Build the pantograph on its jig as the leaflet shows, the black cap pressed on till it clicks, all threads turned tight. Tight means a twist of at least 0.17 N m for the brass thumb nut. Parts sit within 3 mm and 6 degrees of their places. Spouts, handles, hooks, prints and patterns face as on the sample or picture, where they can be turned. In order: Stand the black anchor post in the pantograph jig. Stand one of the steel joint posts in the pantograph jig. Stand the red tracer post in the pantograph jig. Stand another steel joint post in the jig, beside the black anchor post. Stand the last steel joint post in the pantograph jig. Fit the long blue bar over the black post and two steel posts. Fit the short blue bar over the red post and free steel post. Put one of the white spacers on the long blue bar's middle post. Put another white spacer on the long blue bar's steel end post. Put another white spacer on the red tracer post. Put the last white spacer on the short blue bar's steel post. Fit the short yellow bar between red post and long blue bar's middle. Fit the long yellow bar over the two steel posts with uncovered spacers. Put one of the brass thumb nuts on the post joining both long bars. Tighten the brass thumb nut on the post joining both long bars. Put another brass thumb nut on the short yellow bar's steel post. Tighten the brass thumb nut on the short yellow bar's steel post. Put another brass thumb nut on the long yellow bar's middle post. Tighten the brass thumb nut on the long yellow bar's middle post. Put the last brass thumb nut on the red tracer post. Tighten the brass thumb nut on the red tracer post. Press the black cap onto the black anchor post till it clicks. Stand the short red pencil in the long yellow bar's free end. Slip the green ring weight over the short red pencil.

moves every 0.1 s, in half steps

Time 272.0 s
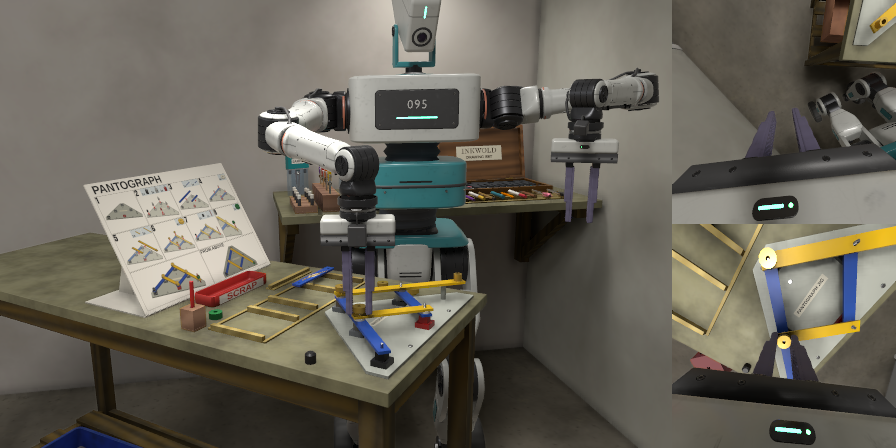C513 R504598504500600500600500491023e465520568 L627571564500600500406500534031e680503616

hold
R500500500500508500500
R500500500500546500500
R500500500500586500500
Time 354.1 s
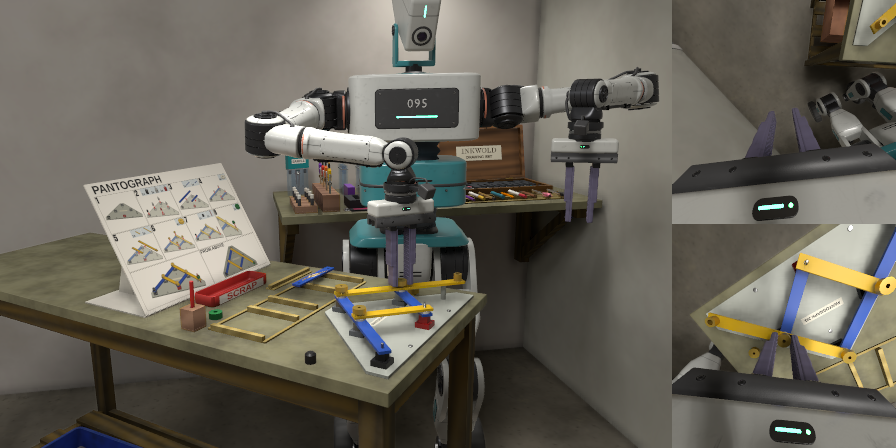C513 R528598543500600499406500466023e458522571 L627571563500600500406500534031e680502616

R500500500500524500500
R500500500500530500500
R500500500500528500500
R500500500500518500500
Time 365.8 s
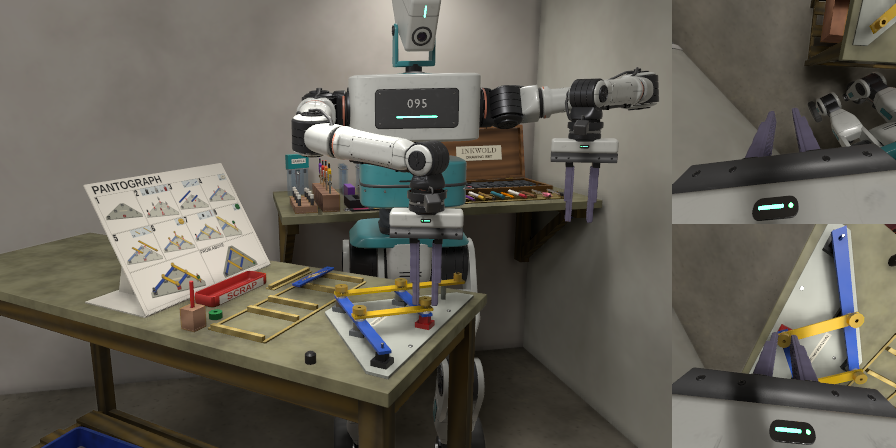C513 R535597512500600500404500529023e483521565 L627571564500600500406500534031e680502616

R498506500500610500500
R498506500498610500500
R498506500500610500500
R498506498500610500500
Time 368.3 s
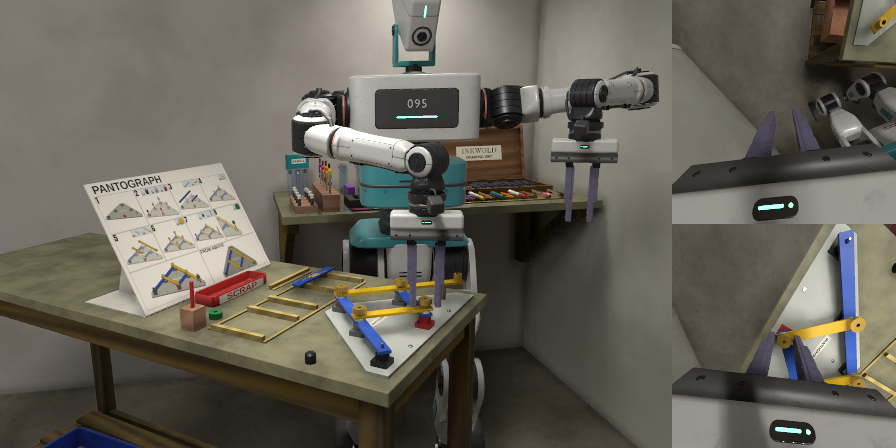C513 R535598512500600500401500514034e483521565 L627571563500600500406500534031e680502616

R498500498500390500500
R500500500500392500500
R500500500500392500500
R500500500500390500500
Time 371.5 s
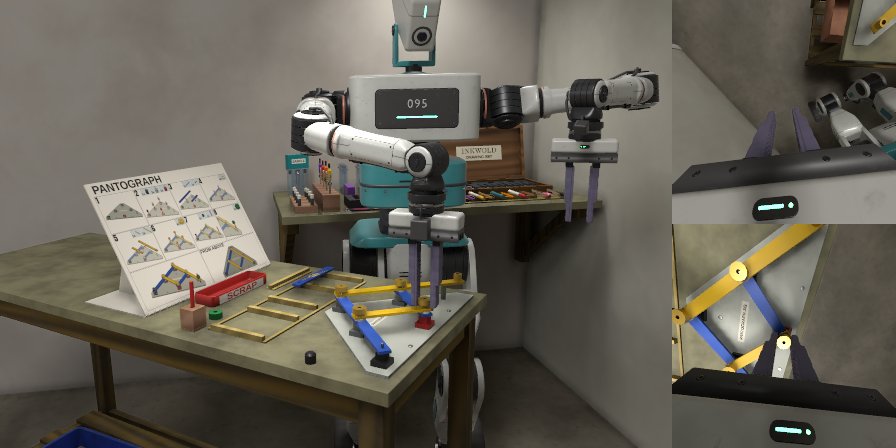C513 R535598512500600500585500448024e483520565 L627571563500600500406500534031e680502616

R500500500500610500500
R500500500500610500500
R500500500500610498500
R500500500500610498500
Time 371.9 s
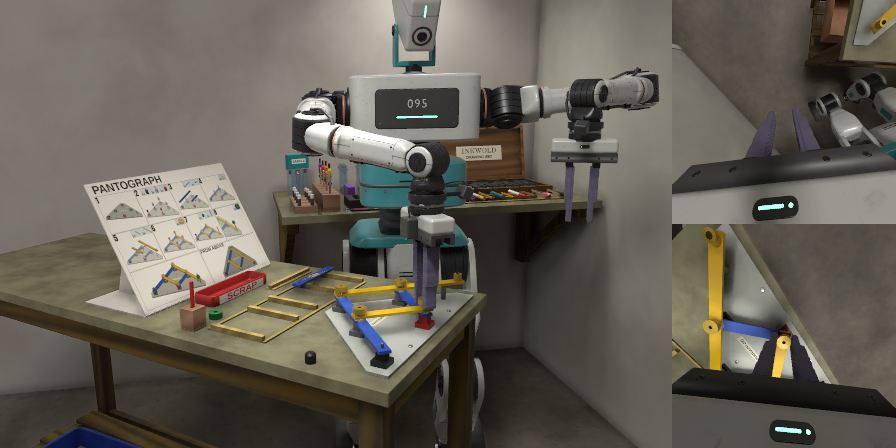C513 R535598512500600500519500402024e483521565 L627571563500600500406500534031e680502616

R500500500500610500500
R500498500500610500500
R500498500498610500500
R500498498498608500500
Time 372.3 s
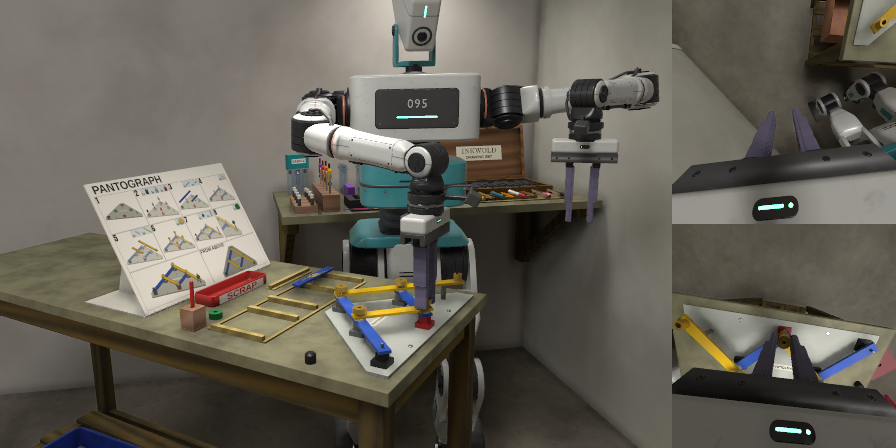C513 R535598512500600500441500419024e483521565 L627571563500600500406500534031e680502616

R500498498500608500500
R500498498500610500500
R500498500498610500500
R500498500498610500500
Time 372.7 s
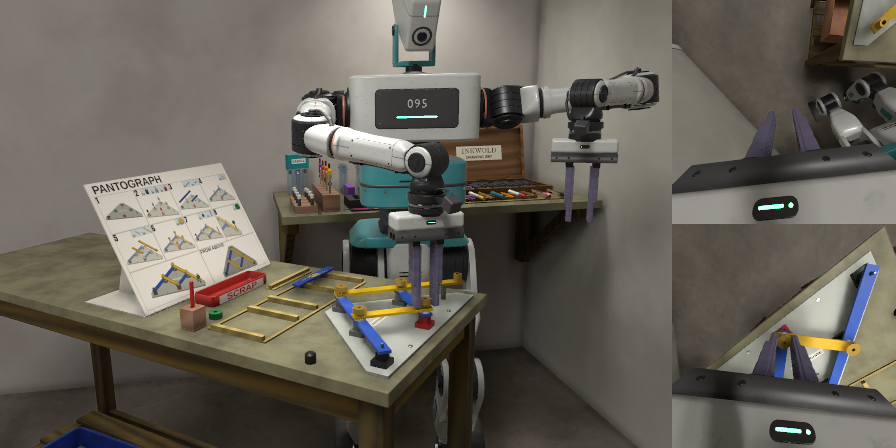C513 R535598512500600500402500478024e483521565 L627571563500600500406500534031e680502616

R500498500500610500500
R500498500500610500500
R500498500500610500500
R500498500500608500500
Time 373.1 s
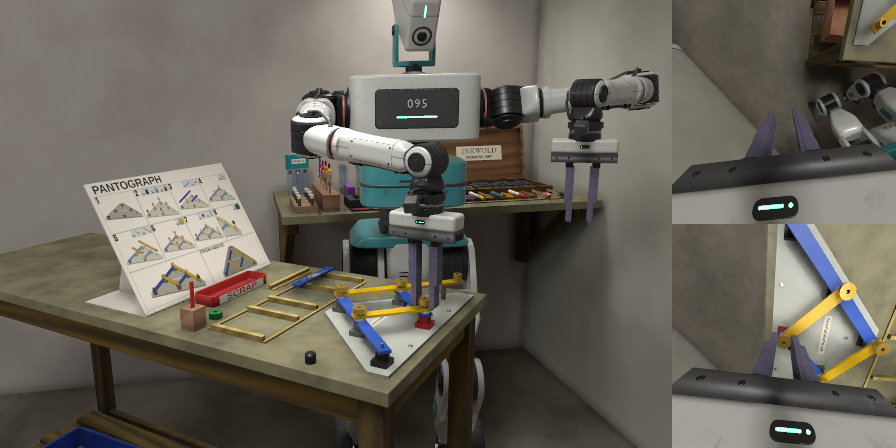C513 R535598512500600500424500565024e483522565 L627571563500600500406500534031e680502616

R500498500500608500500
R500498500500610500500
R500498500500610500500
R500498500500610500500
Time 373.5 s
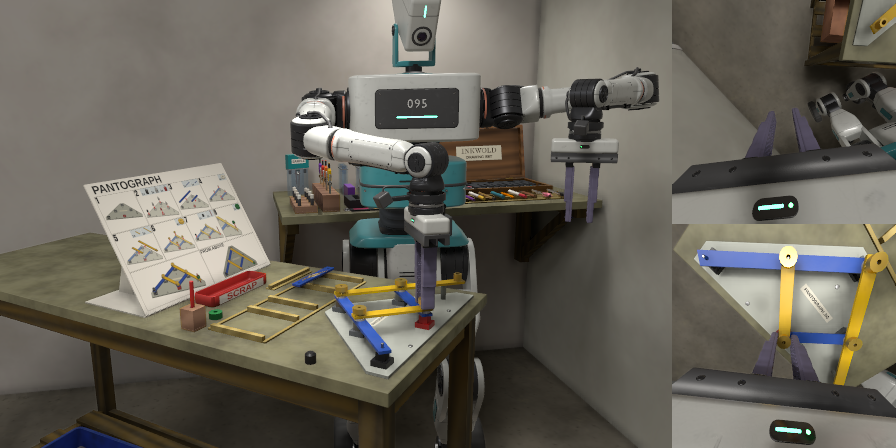C513 R535598512500600500496500600024e483522565 L627571563500600500406500534031e680502616

R500498500500602500510
R500498500500564500500
hold
hold
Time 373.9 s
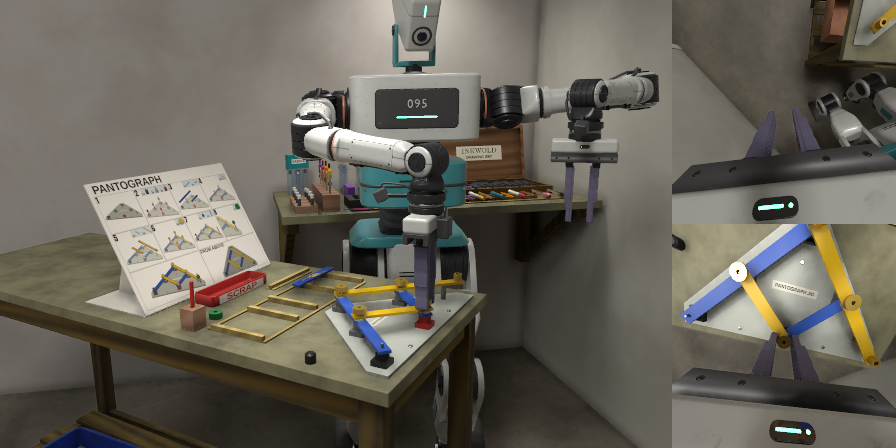C513 R535597512500600500544500590034e483523565 L627571563500600500406500534031e680502616

R500500500500500500500
hold
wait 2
R500500500500454500500
R500500500500408500500
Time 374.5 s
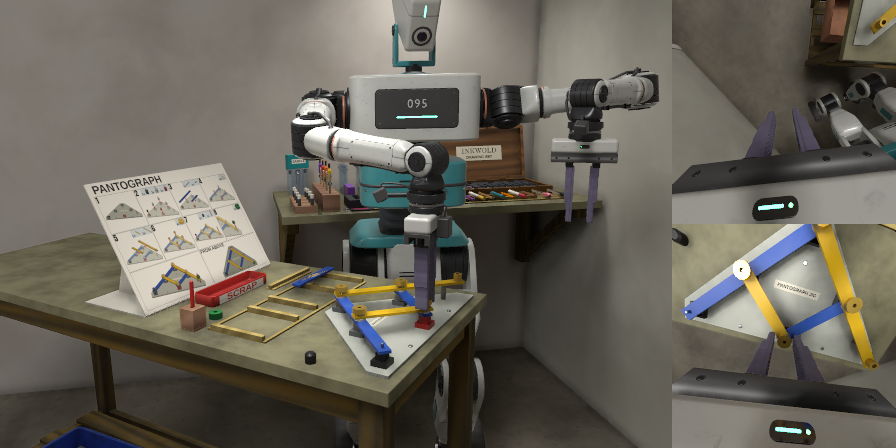C513 R535597512500600500531500595034e483522565 L627571563500600500406500534031e680502616

R500500500500392500500
R500500500500392500500
R500500500500390500500
R500500500500390500500
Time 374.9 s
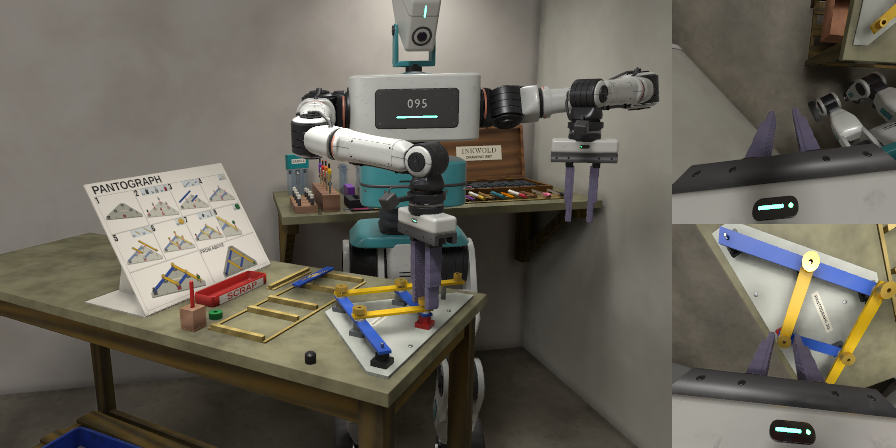C513 R535597512500600500452500588034e483522565 L627571563500600500406500534031e680502616

R500500500500392500500
R500500500500392500500
R500500500500390500500
R500500500500390500500
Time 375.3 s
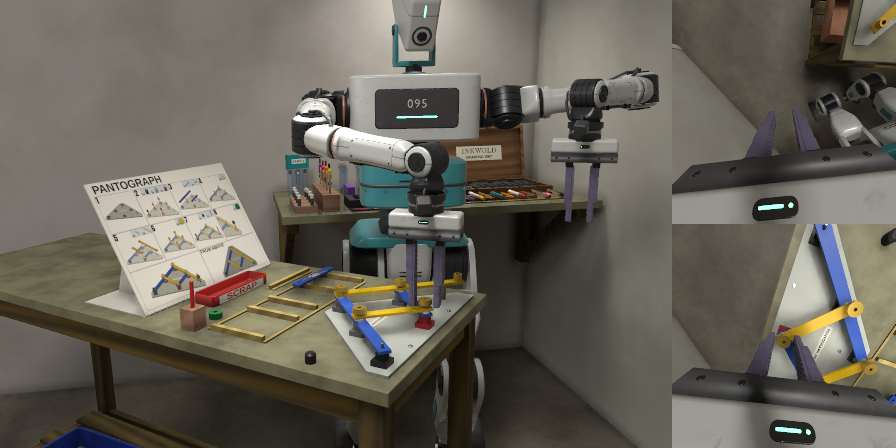C513 R535598512500600500406500535034e483521565 L627571563500600500406500534031e680502616

R500500500498390500500
R500500498498392500500
R500500498500392500500
R500500500500390500500
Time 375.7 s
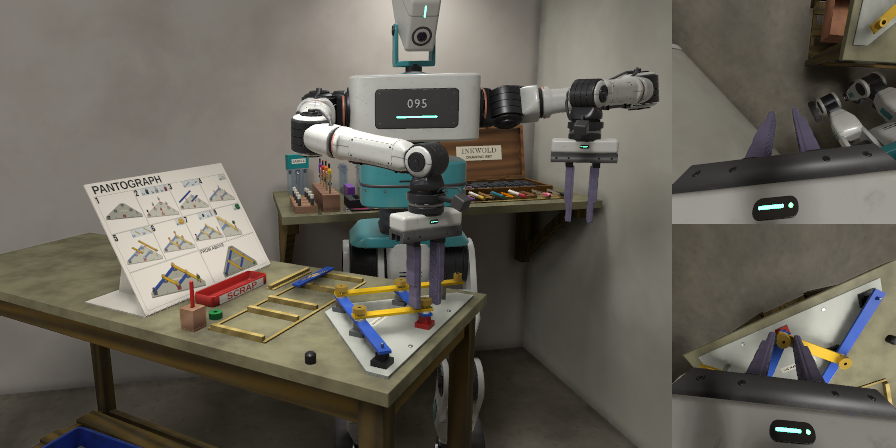C513 R535598512500600499411500455034e483521565 L627571564500600500406500534031e680502616

R500500502500390500500
R500500500500392500500
R500500500500392500500
R500500500500390502500
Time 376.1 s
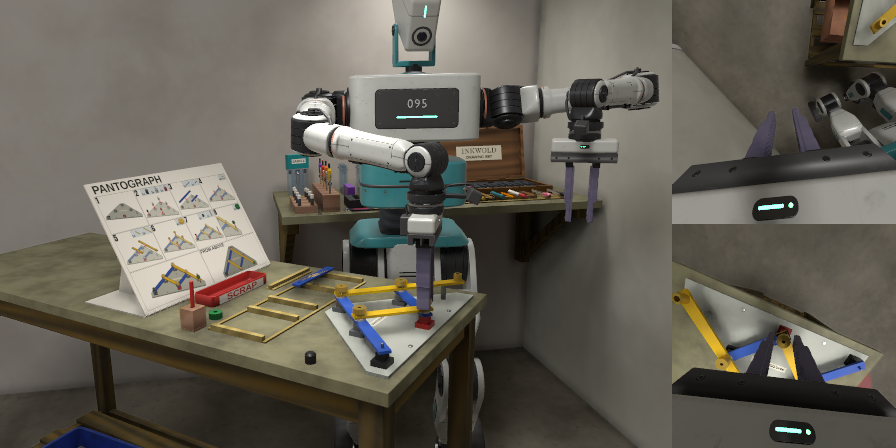C513 R535598512500600499482500402034e483521565 L627571563500600500406500534031e680502616

R500500500500390502500
R500500500500390500500
R500500500500392500500
R500500500500392500500
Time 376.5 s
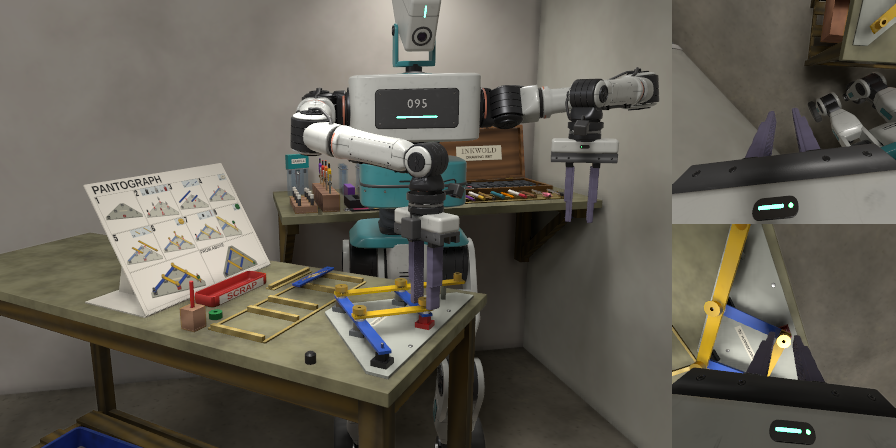C513 R535598512500600499552499415034e483520565 L627571563500600500406500534031e680502616

R500500502500390500500
R498500500500390502500
R500500500500390502500
R502500500500392500500
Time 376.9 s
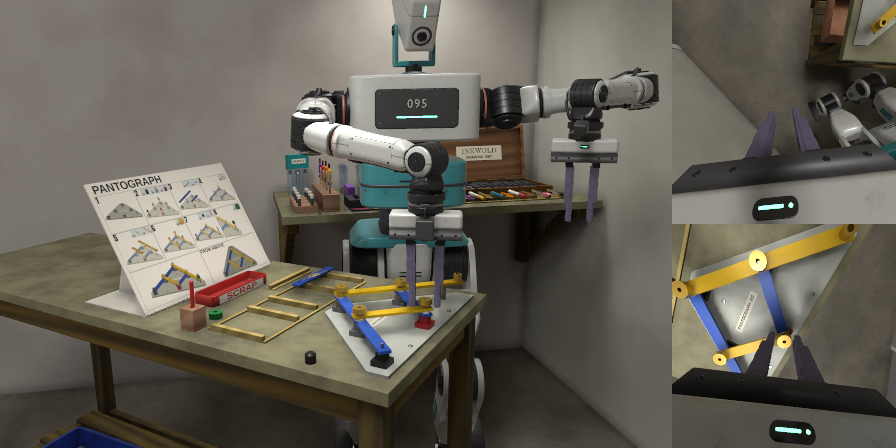C513 R535598512500600500600500490034e483520565 L627571563500600500406500534031e680502616

R500500500500392500500
R498500500500398502500
R500500500500436502500
R502500500500478500500
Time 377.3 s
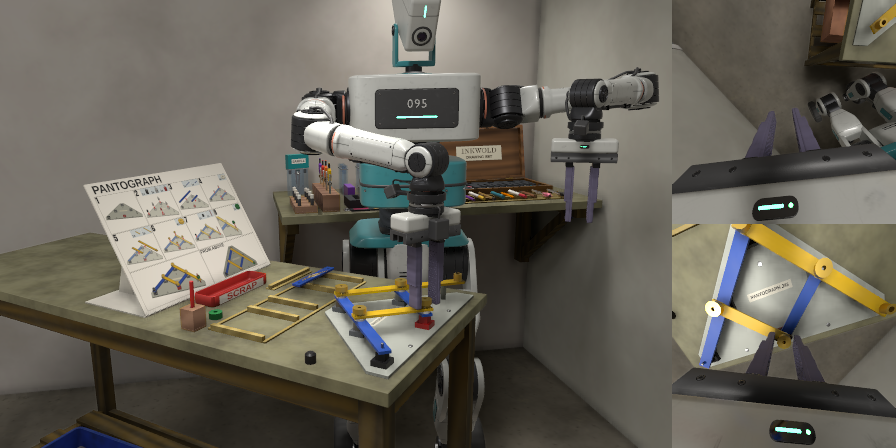C513 R535598512500600500584500555034e483520565 L627571563500600500406500534031e680502616

hold
R500500500500500500479
hold
hold
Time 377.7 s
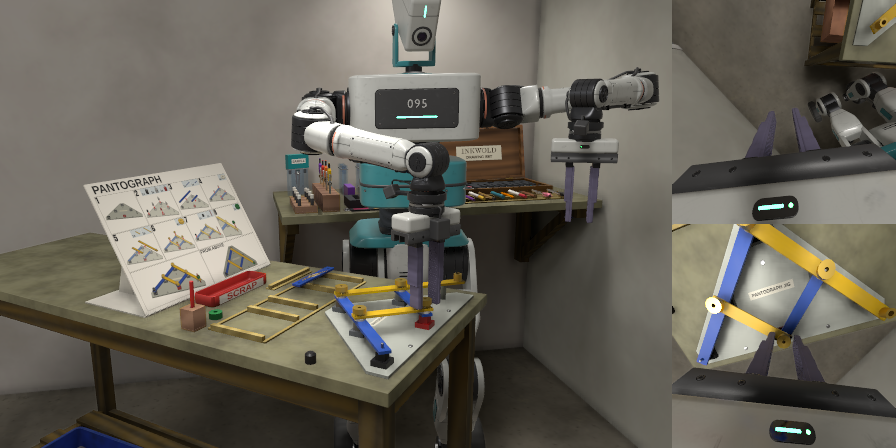C513 R535598512500600500583500556026e483520565 L627571563500600500406500534031e680502616

hold
hold
hold
R498500500500508500500
R498500500500546500500
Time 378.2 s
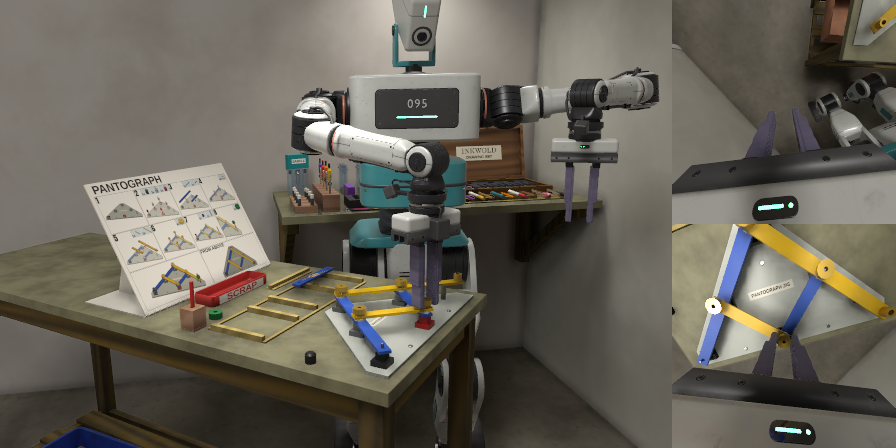C513 R535598512500600500584500554024e483520565 L627571563500600500406500534031e680502616

R500500500500586500500
R500500500500604500500
R500500500500608500500
R500500500500610500500
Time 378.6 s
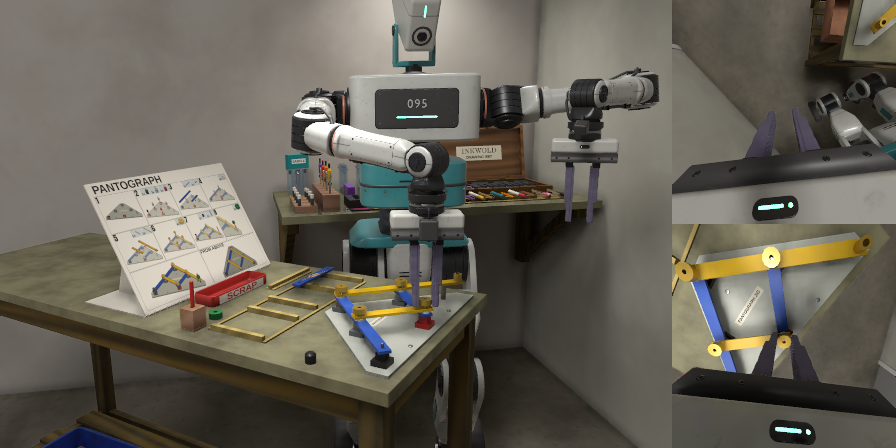C513 R535598512500600500600500496024e483520565 L627571563500600500406500534031e680502616

R500500500500610500500
R500500500500610500500
R500500500500610498500
R500500500500608498500
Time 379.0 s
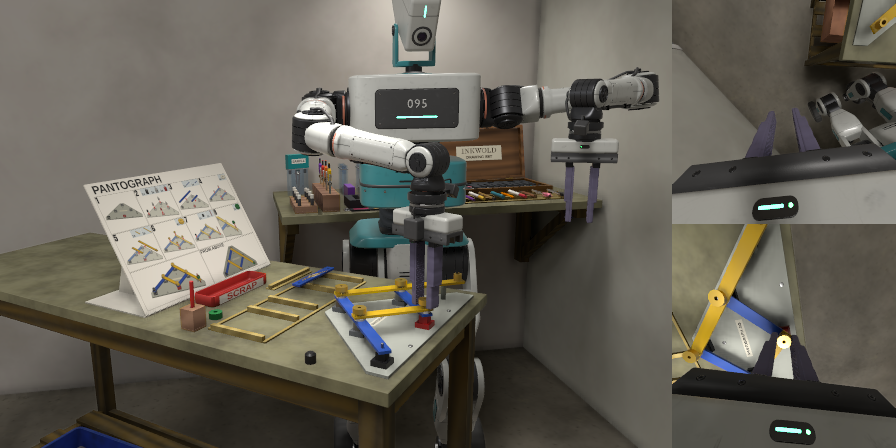C513 R535598512500600500556500417024e483520565 L627571563500600500406500534031e680502616

R500500500500608500500
R500500500500610500500
R500500500500610500500
R500500500500608500500
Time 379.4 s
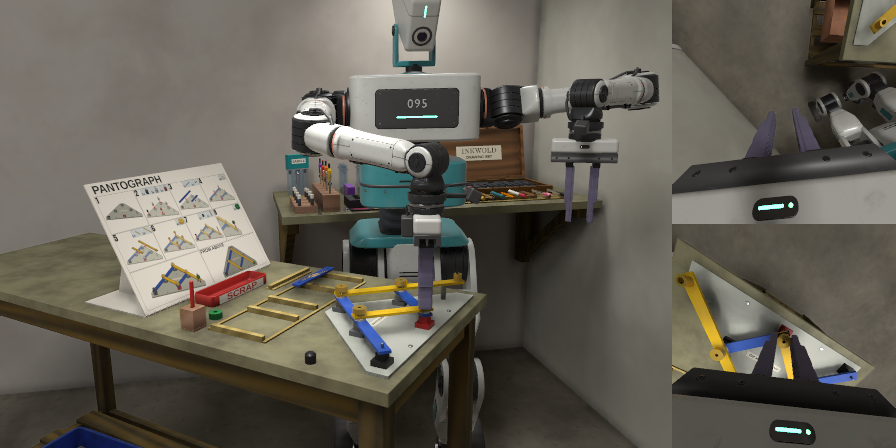C513 R535598512500600500488500401024e483521565 L627571563500600500406500534031e680502616

R500498500500608500500
R500498500498610500500
R500500500498610500500
R500500500500610500500
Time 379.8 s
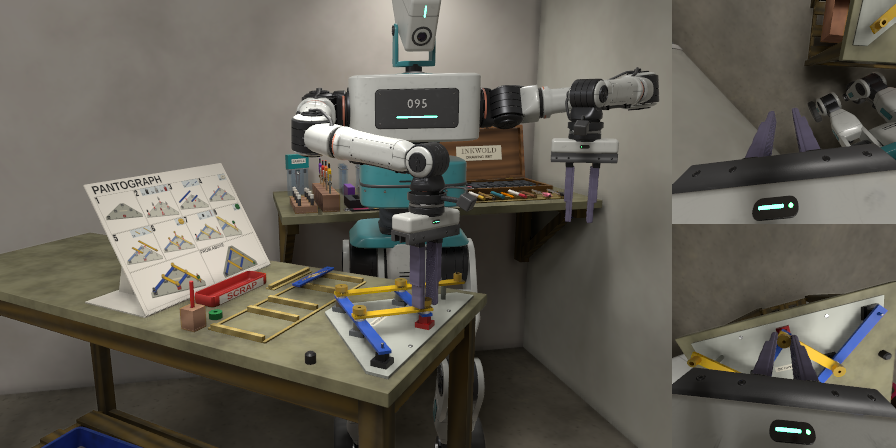C513 R535598512500600500414499450024e483521565 L627571563500600500406500534031e680502616

R500500498500610498500
R500500500500608500500
R500500500500608500500
R500500500500610500500
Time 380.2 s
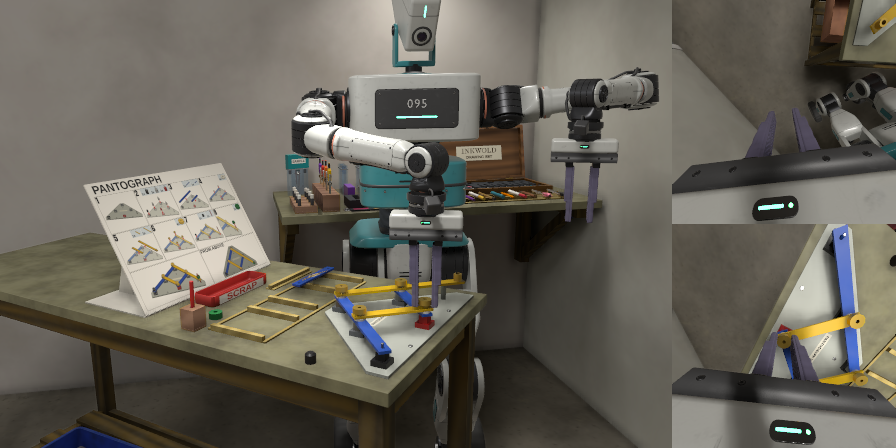C513 R535598512500600500404500529024e483522565 L627571563500600500406500534031e680502616

R500500498500610500500
R500498498500608500500
R500498500498610500500
R500500500498610500500
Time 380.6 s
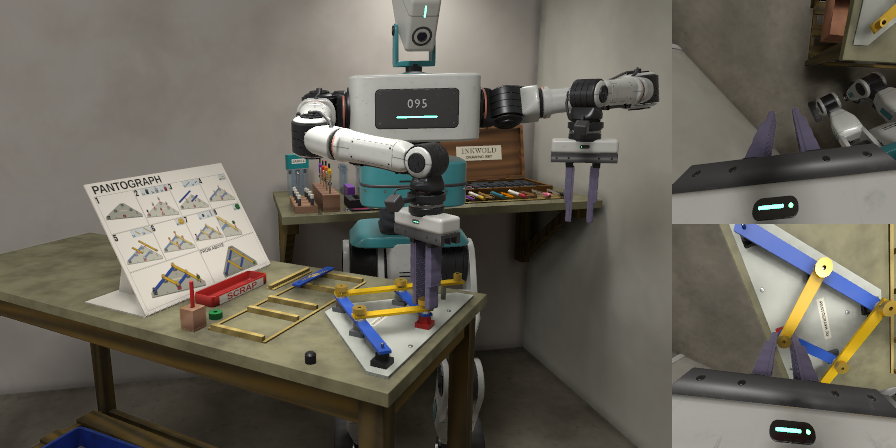C513 R535598512500600500447500585024e483522565 L627571563500600500406500534031e680502616

R500500498500608500500
R500500498500608500500
R500500500500602500510
R500498500500564500500
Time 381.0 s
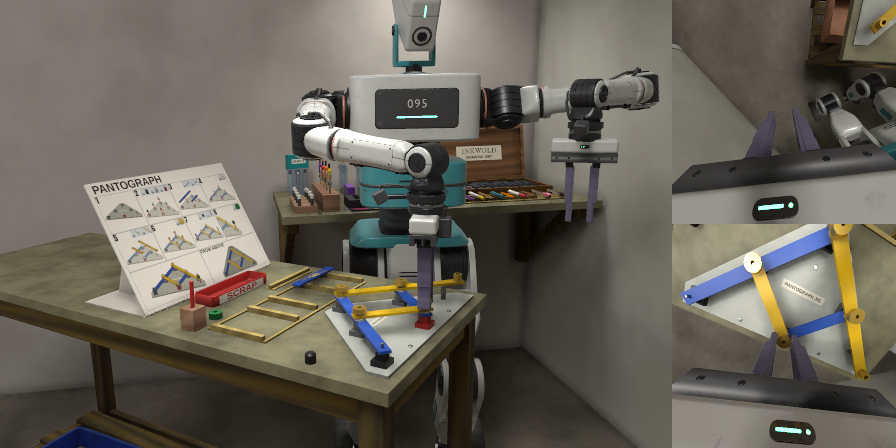C513 R535598512500600500534500594024e483523566 L627571563500600500406500534031e680502616

R500498500500524500500
R500500500
hold
hold
R500500500
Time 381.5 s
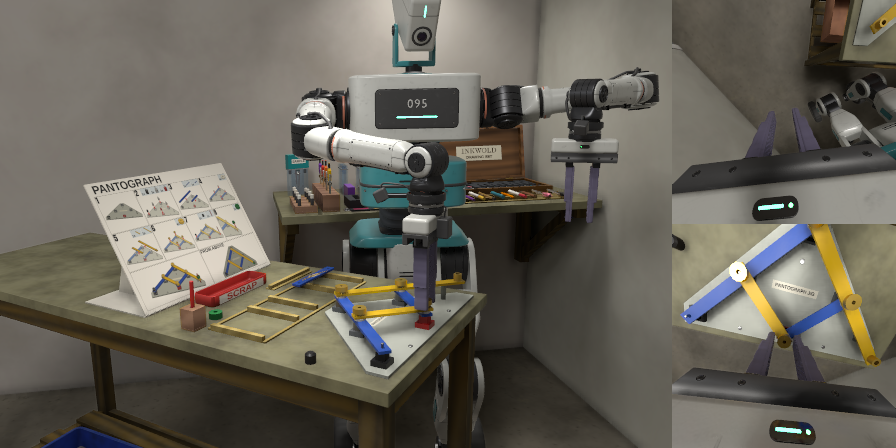C513 R535598512500600500544500590034e483523566 L627571563500600500406500534031e680502616

hold
hold
R500500500500454500500
R500500500500408500500
R500500500500392500500
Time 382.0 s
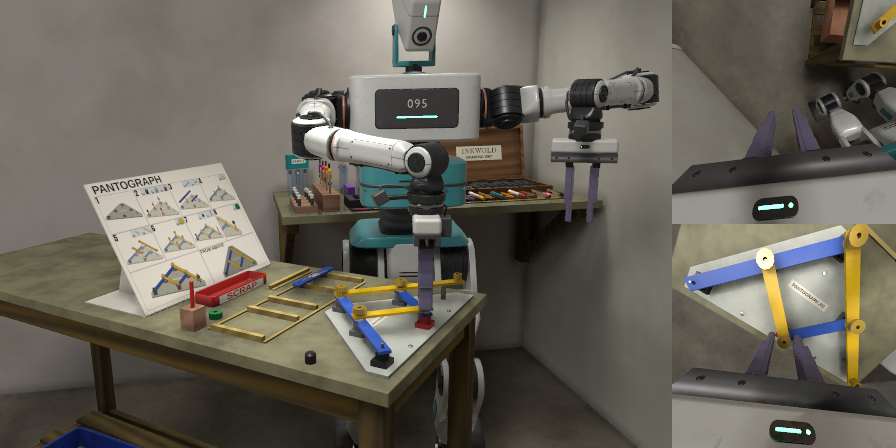C513 R535598512500600500501500600034e483522565 L627571563500600500406500534031e680502616

R500500500500390500500
R500500500498390500500
R500500500498392500500
R500500500500392500500
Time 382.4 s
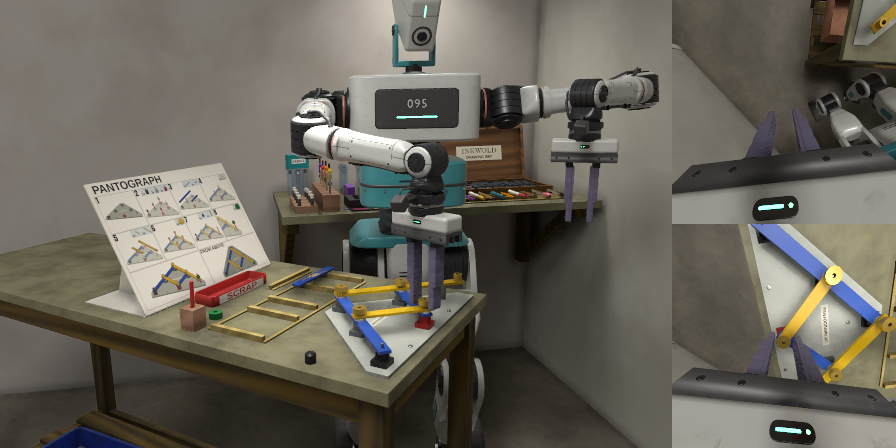C513 R535598512500600499435500576034e483522565 L627571563500600500406500534031e680502616

R500500500500390500500
R500500500500390500500
R500498500500392500500
R502498500500392500500
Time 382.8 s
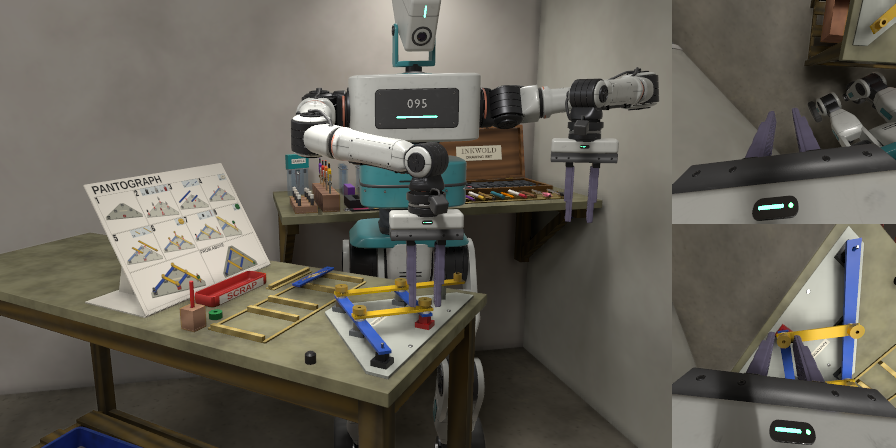C513 R535598512500600500400500494034e483521565 L627571563500600500406500534031e680502616

R500500500500390500500
R500502500500390500500
R500500498500390500500
R500500500500390500500
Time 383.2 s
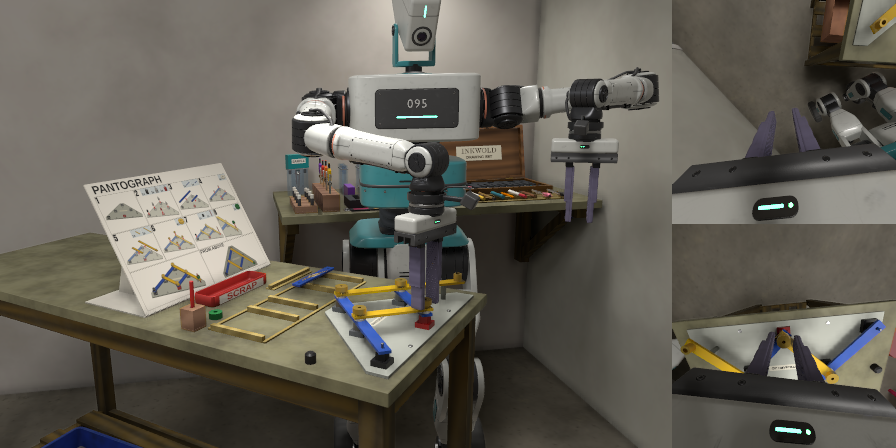C513 R535598512500600500437500422034e483521565 L627571563500600500406500534031e680502616

R500500500500392500500
R500500500500392500500
R500500500500390500500
R500500500500390500500
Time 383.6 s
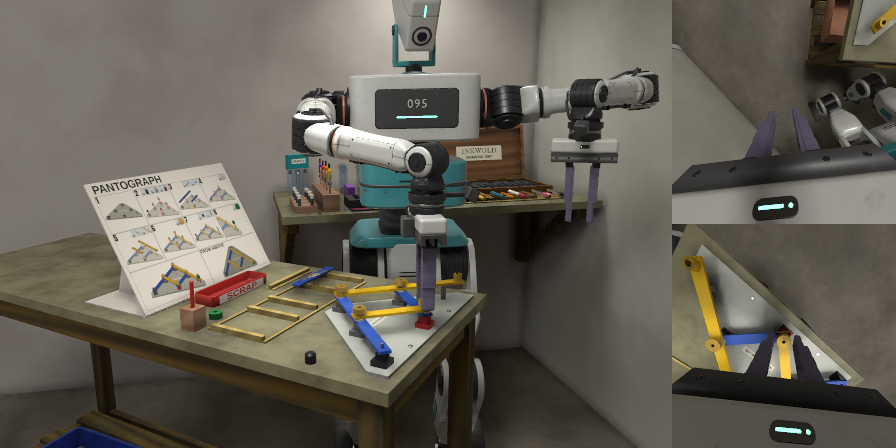C513 R535598512500600500514500401034e483521565 L627571563500600500406500534031e680502616

R498500500500392500500
R500500500500392500500
R500500500500390500500
R500500500500390500500
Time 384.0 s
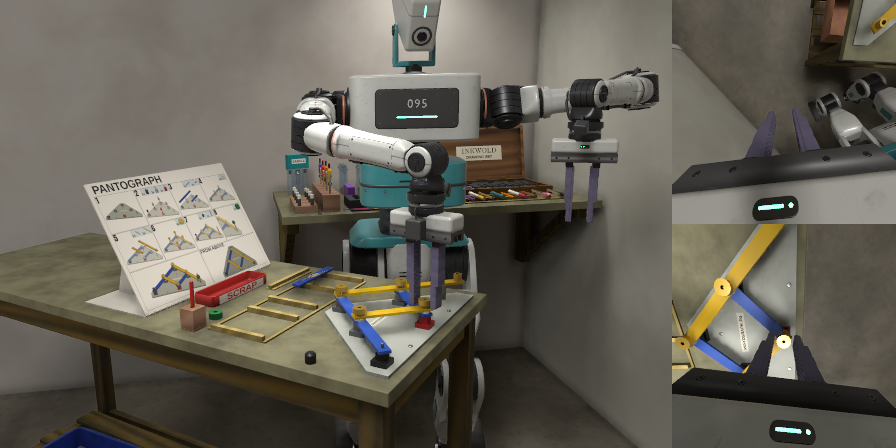C513 R535598512500600500582500443034e483520565 L627571563500600500406500534031e680502616

R500500500500392502500
R500500500500392502500
R500500500500390500500
R498500500500390500500
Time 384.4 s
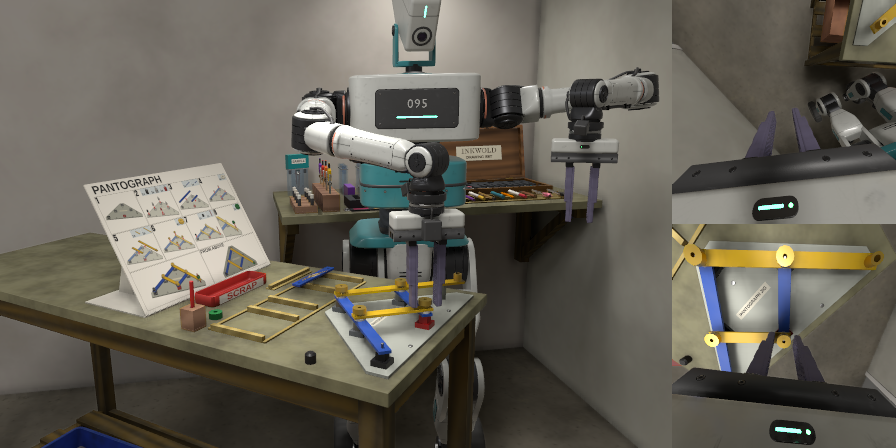C513 R535598512500600500598500521034e483520565 L627571563500600500406500534031e680502616

R498500500500398500500
R500500500500436500500
hold
hold
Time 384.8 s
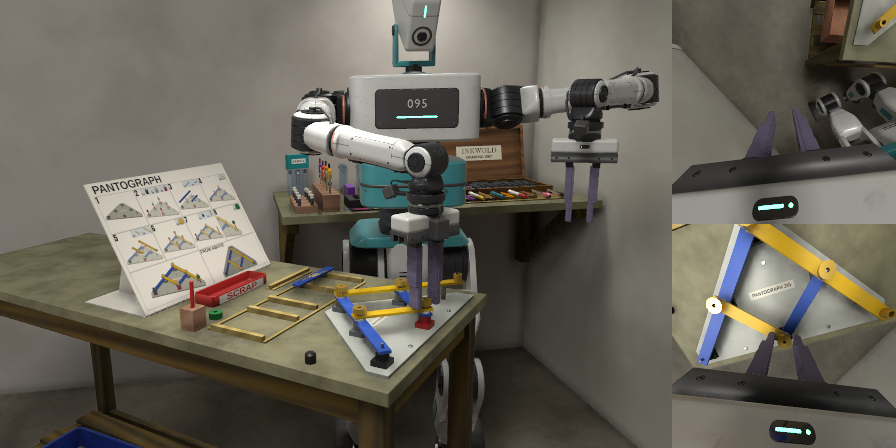C513 R535598512500600500583500556034e483520565 L627571563500600500406500534031e680502616

R502500500500500500479
hold
R500500500
hold
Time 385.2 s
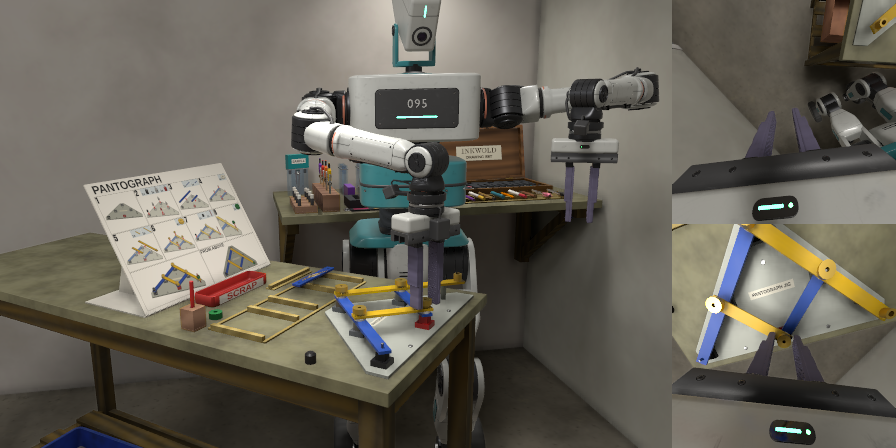C513 R535598512500600500582500557024e483520565 L627571563500600500406500534031e680502616

hold
hold
R500500500500508500500
R500500500500546500500
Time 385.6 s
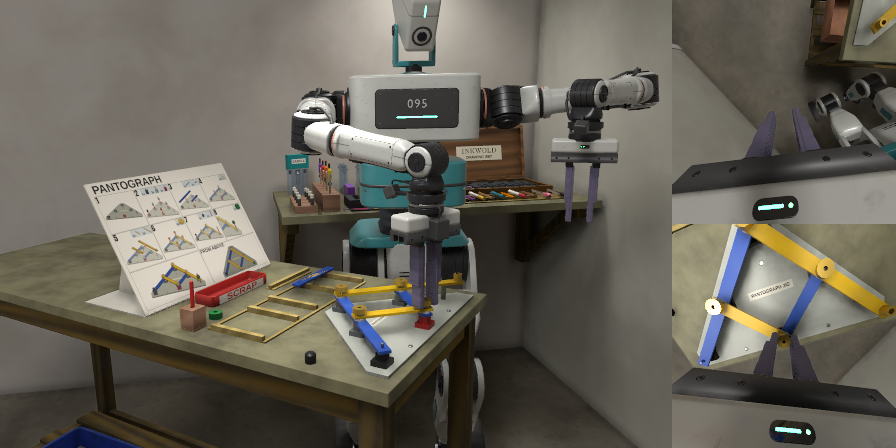C513 R535598512500600500586500551023e483520565 L627571563500600500406500534031e680502616

R500500500500586500500
R500500500500606500500
R500500500500608500500
R500500500500608500500
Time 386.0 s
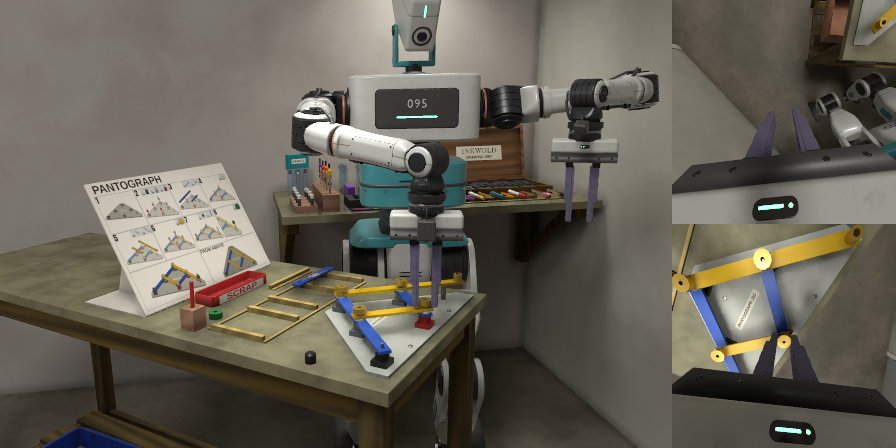C513 R535598512500600500597500476023e483520565 L627571563500600500406500534031e680502616

R500500500500610500500
R500500500500610500500
R500500500500610498500
R500500500498610498500
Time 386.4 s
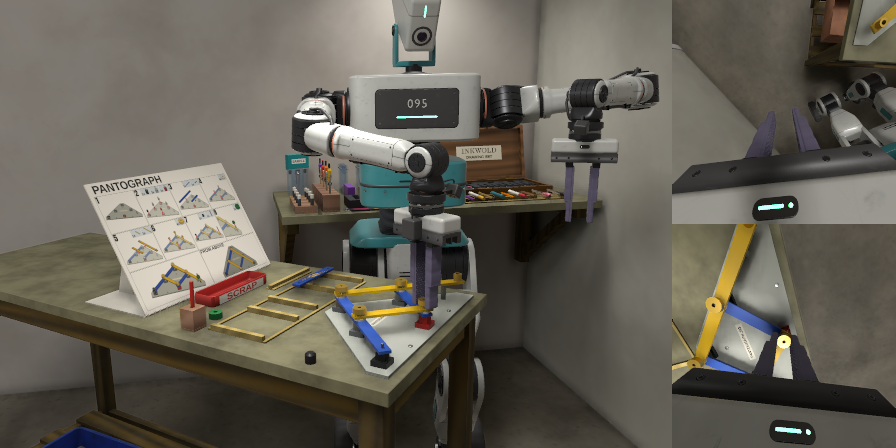C513 R535598512500600500548500412023e483520565 L627571563500600500406500534031e680502616

R500500500500608500500
R500500500500608500500
R500500500500610500500
R500500498500610500500
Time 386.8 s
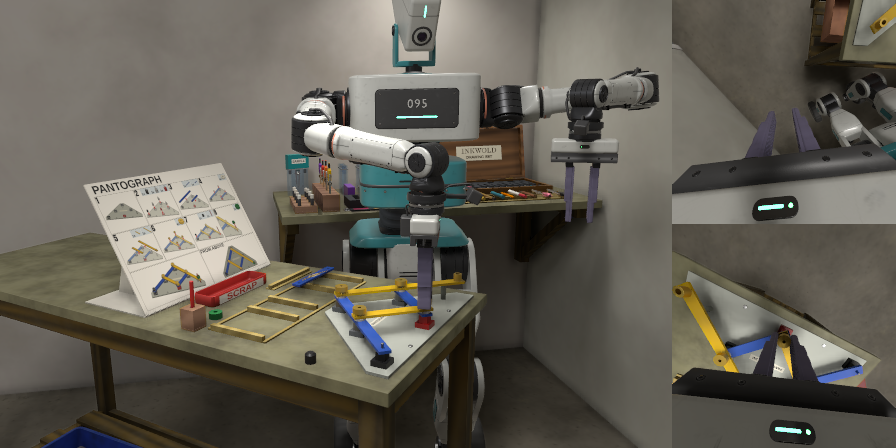C513 R535598512500600500468500405023e483521565 L627571564500600500406500534031e680502616

R500500498500610500500
R500500500498610500500
R500500500498608500500
R500498498500608500500
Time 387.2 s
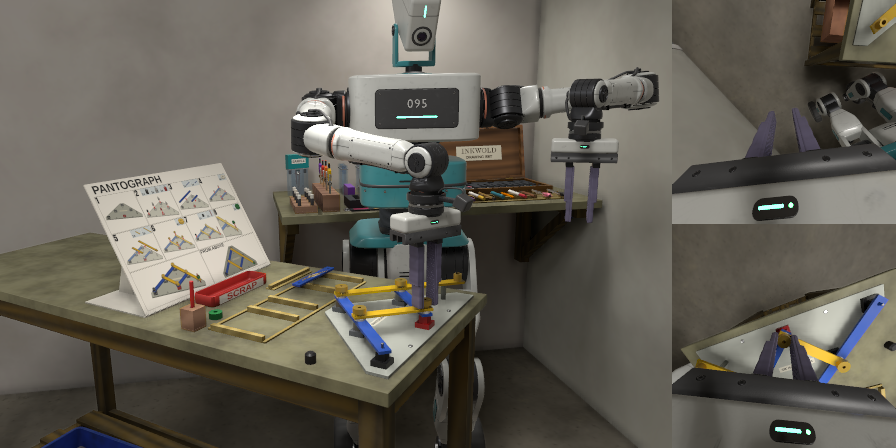C513 R535598512500600500414500450023e483521565 L627571563500600500406500534031e680502616

R500498498500610500500
R500498498498610500500
R500498498498610500500
R500498498500610500500
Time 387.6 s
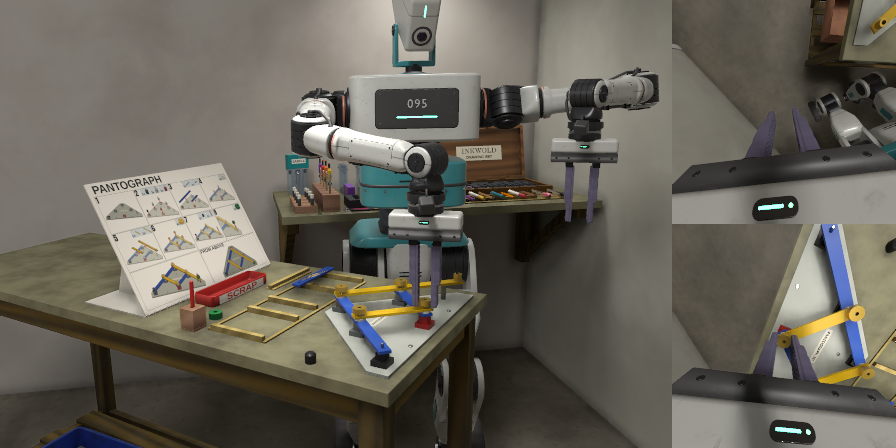C513 R535598512500600500408500539023e483522565 L627571564500600500406500534031e680502616

R500498498500610500500
R500498500500608502500
R500498500500608502500
R500498500500610500500
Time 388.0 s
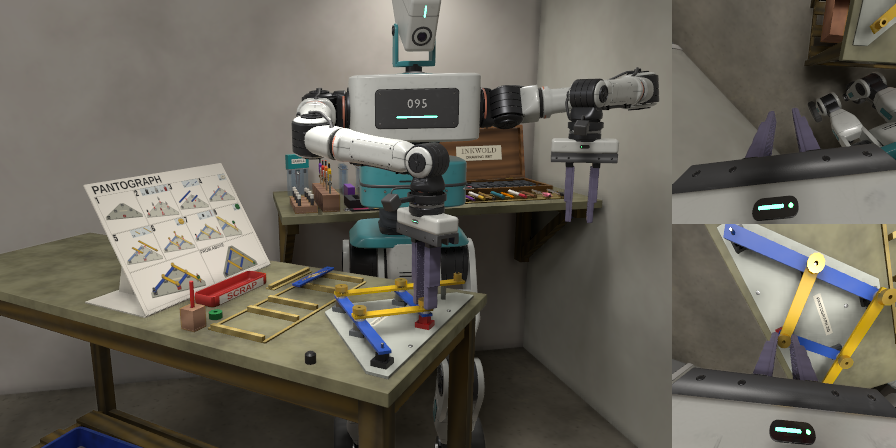C513 R535598512500600500466500594023e483522565 L627571563500600500406500534031e680502616

R500498500498610500500
R500498500500610500500
R500498500500602500511
R500498500500564500500
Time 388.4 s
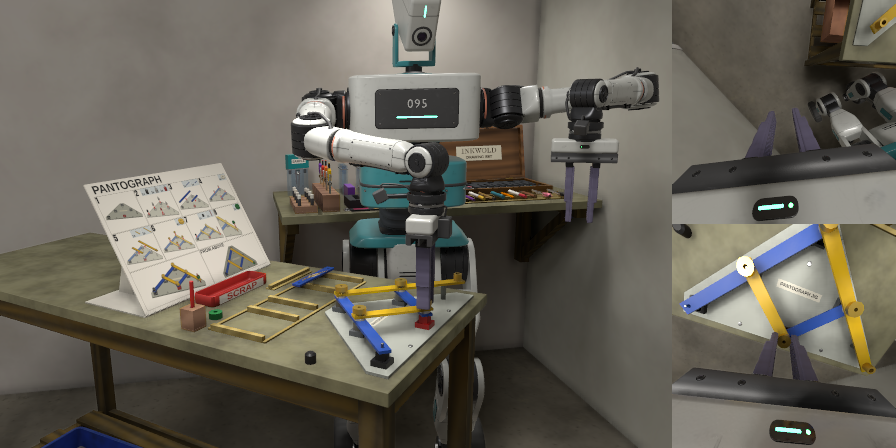C513 R535598512500600500540500592023e483523566 L627571563500600500406500534031e680502616

hold
hold
hold
R500502500
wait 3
